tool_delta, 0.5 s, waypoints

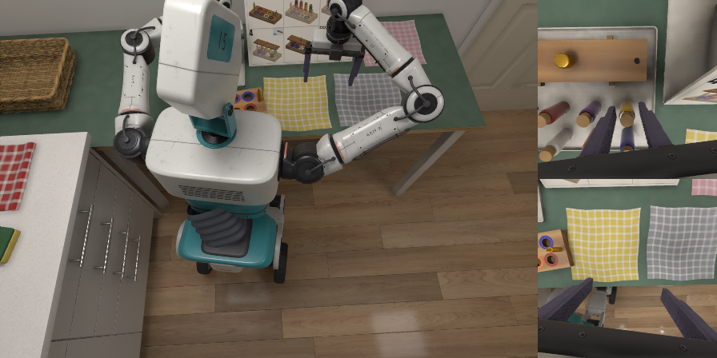R 172 785 686, 0 100 0, 99 0 -12, 128. L -171 962 935, 0 100 0, 98 0 19, 42. Base. Camera 1002, -2 92 40, 100 2 0

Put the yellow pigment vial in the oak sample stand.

R500500500 L500500500500500500475 B500500500
